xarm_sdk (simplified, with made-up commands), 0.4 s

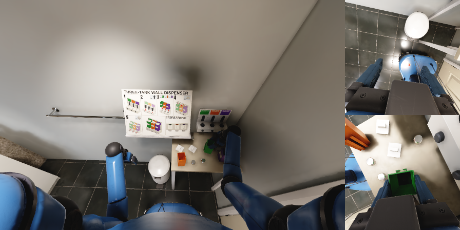R 550 -278 133, 11 38 -92, 96 -28 0, 57. L 382 300 166, 10 0 -99, 0 -100 0, 94. Base. Camera 110 2 925, 68 2 -74, 3 -100 0
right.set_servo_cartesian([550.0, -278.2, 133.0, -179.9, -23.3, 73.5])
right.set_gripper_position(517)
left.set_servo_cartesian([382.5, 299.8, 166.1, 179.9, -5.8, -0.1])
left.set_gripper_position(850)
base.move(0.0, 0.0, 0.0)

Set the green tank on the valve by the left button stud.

right.set_servo_cartesian([560.5, -270.1, 192.6, -179.9, -21.9, 56.9])
right.set_gripper_position(458)
left.set_servo_cartesian([382.2, 300.1, 166.1, 179.9, -5.8, -0.1])
